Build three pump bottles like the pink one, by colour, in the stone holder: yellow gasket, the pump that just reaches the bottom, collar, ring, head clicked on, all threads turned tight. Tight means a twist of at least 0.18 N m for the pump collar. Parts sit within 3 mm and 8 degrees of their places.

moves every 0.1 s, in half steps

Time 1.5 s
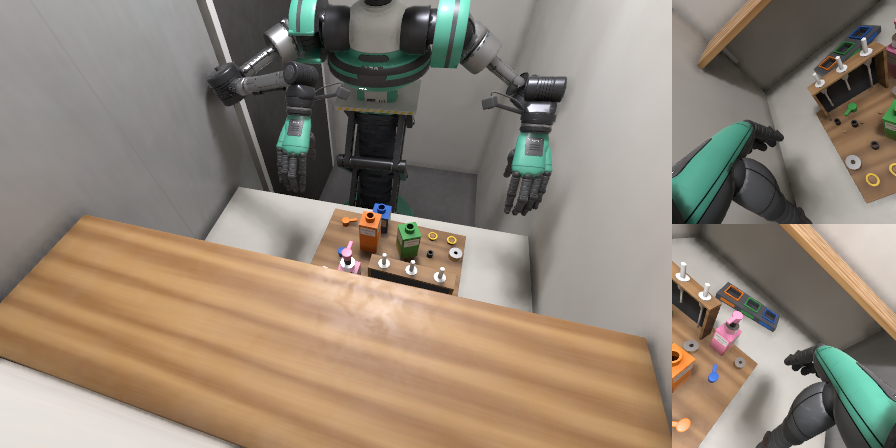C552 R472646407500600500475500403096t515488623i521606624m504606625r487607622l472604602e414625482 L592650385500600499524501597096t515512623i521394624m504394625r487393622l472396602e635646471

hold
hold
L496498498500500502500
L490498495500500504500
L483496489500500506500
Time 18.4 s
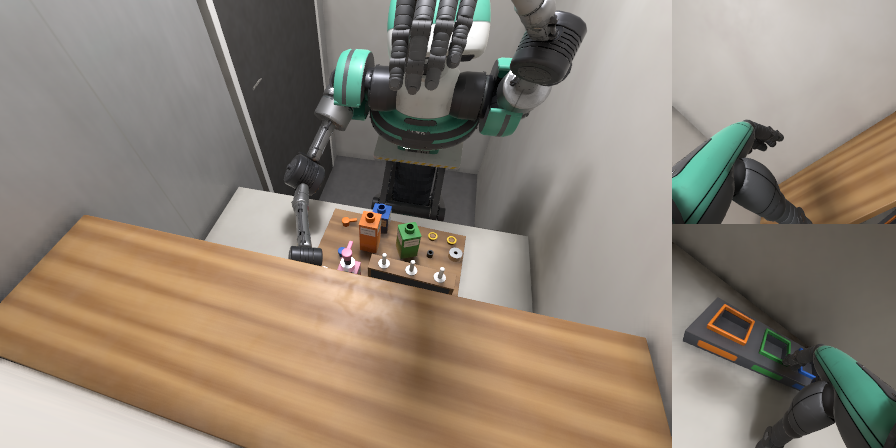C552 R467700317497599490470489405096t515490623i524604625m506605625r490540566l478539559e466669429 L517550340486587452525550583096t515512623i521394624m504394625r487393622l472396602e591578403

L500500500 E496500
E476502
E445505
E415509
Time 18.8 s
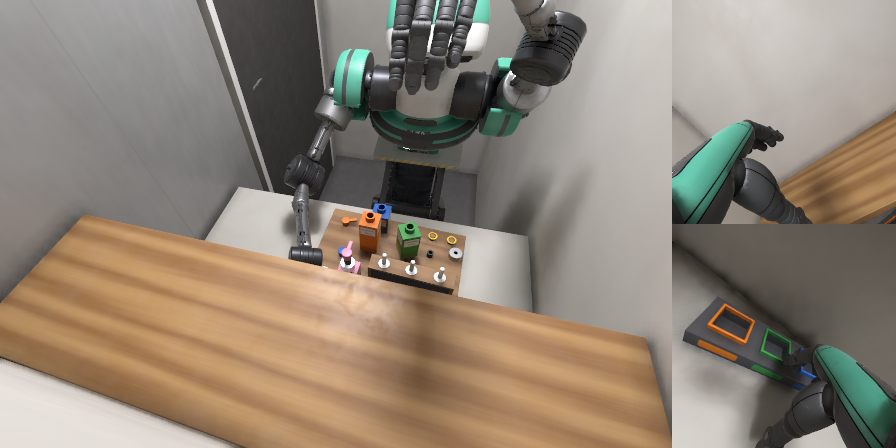C552 R467700317497599490470489405096t515490623i524604625m506605625r490540566l478539559e466669429 L517550340486587452525550583096t515512623i521394624m504394625r487393622l472396602e591578403

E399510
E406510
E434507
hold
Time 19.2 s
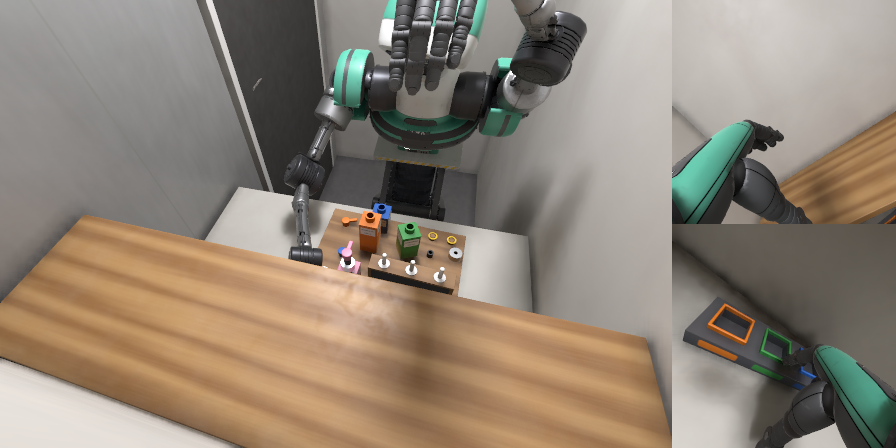C552 R467700317497599490470489405096t515490623i524604625m506605625r490540566l478539559e466669429 L517550340486587452525550583096t515512623i521394624m504394625r487393622l472396602e591578403

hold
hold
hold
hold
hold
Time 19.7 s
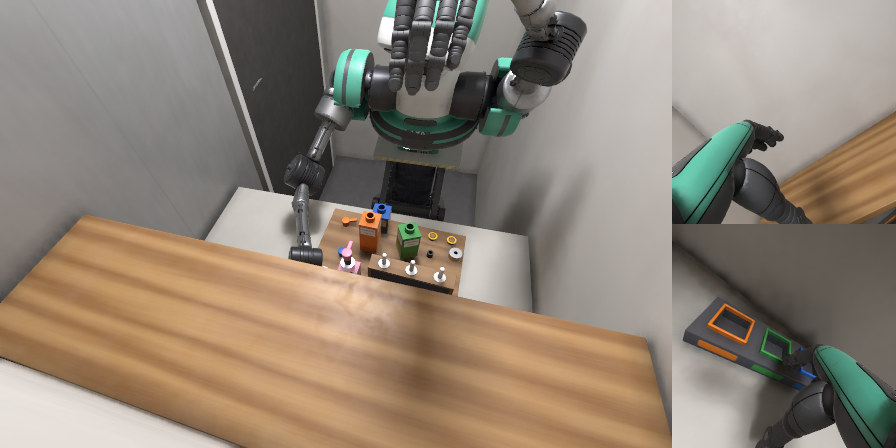C552 R467700317497599490470489405096t515490623i524604625m506605625r490540566l478539559e466669429 L517550340486587452525550583096t515512623i521394624m504394625r487393622l472396602e591578403

R487488495
R472478488501498502500
R451476478503496500500
R438486475503494500500
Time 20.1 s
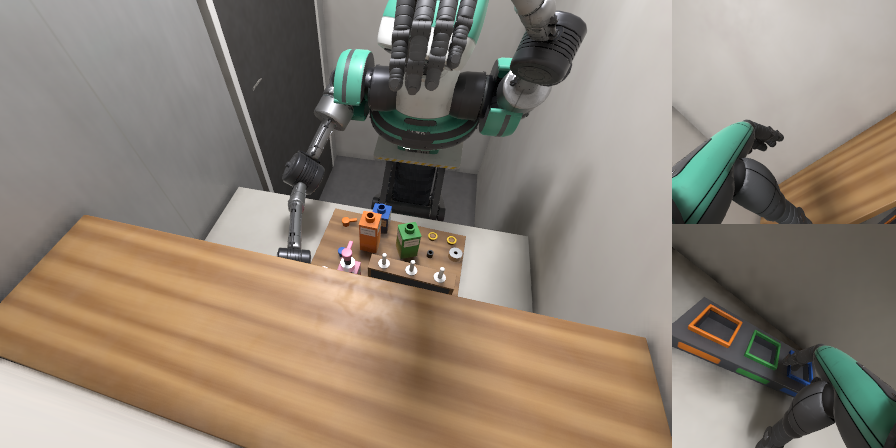C552 R460697314497600491472491404096t515490623i524604625m506605625r490540566l478539559e466665426 L518550340486587452525550583096t515512623i521394624m504394625r487393622l472396602e591578403

R433496471502494499500
R440506471502494499500
R453512474
R469514480501498502500
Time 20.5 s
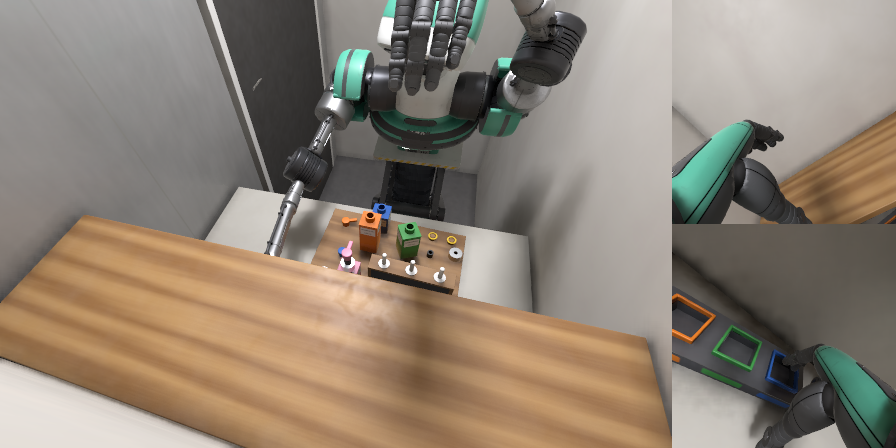C552 R449698308498600493475493403096t515490623i524604625m506605625r490540566l478539559e470655419 L517550340486587452525550583096t515512623i521394624m504394625r487393622l472396602e591578403

R483508490
R495502496
R498500501498500501500
hold
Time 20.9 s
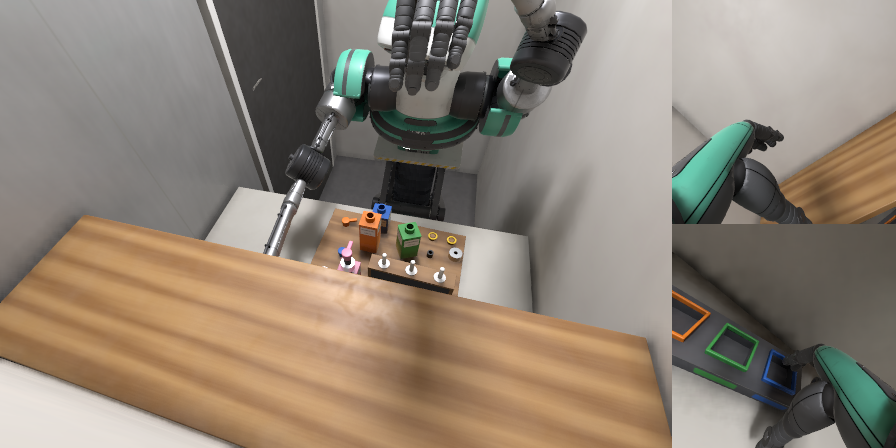C552 R448699307498600493476492403096t515490623i524604625m506605625r490540566l478539559e472651417 L517550340486587452525550583096t515512623i521394624m504394625r487393622l472396602e591578403

hold
B500499500
B501491500
B503480499
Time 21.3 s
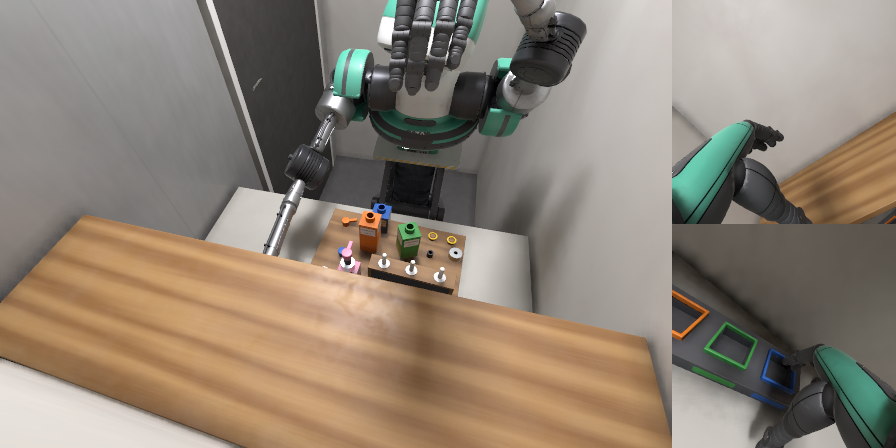C552 R446699308497600493476492403096t515490623i524604625m506605625r490540566l478539559e471652417 L517550340485587453525550583096t515512623i521394624m504394625r487393622l472396602e590578403

B504472499
B504477499
hold
hold
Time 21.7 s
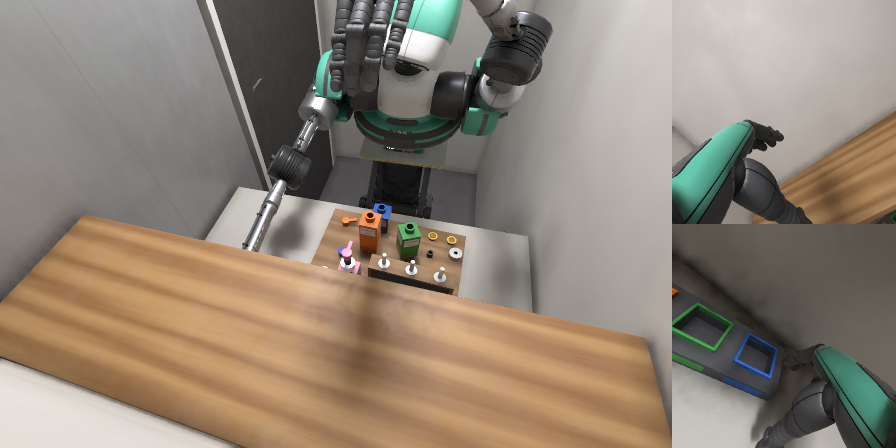C552 R435700310499600492475492403096t515490623i524604625m506605625r490540566l478539559e461652419 L503551342487587452526550583096t515512623i521394624m504394625r487393622l472396602e580578405

hold
hold
hold
hold
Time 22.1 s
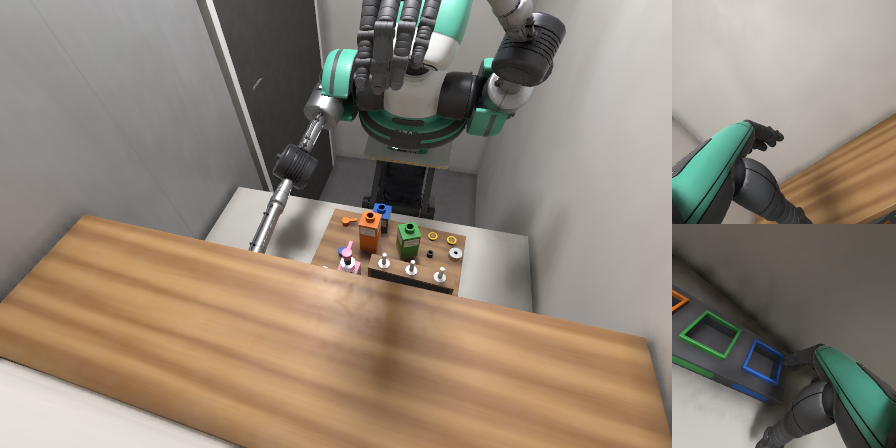C552 R439699309497600492476492403096t515490623i524604625m506605625r490540566l478539559e463652418 L509550341485587452525550583096t515512623i521394624m504394625r487393622l472396602e582578404

hold
hold
hold
hold
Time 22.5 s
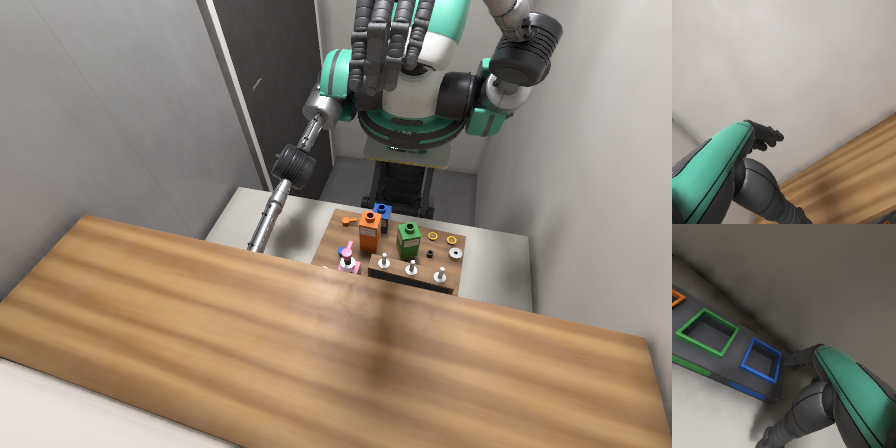C552 R438699309498600493476492403096t515490623i524604625m506605625r490540566l478539559e462652419 L508550341486587452525550583096t515512623i521394624m504394625r487393622l472396602e581578404

R513484501
R528472498
R549480497500498500500
R564496497
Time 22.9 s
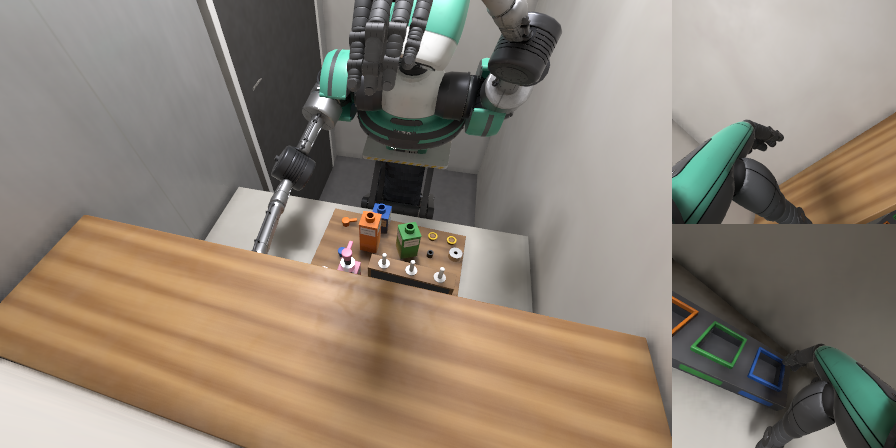C552 R443695309498600492476492403096t515490623i524604625m506605625r490540566l478539559e462654419 L507550341486587452525550583096t515512623i521394624m504394625r487393622l472396602e581578404

R557514497500498500500
R539520497
R519518499
hold
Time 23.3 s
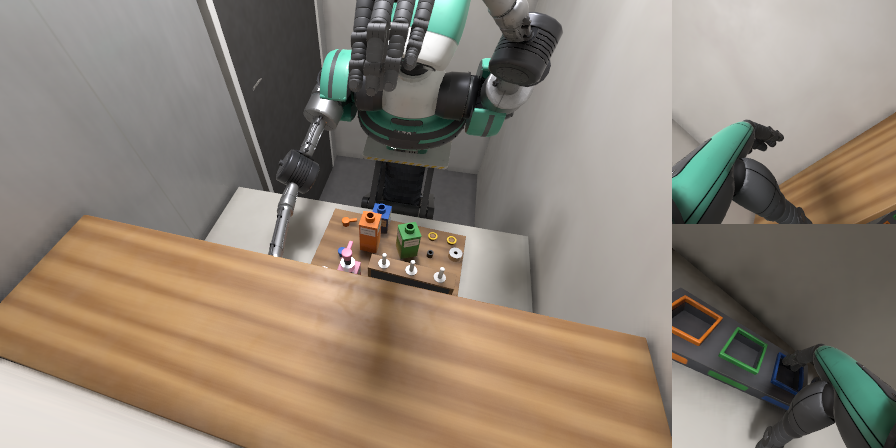C552 R452699308498600492477492403096t515490623i524604625m506605625r490540566l478539559e464657420 L508551341486587452525550583096t515512623i521394624m504394625r487393622l472396602e581578404

hold
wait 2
R500500500
R494498499
R485494496
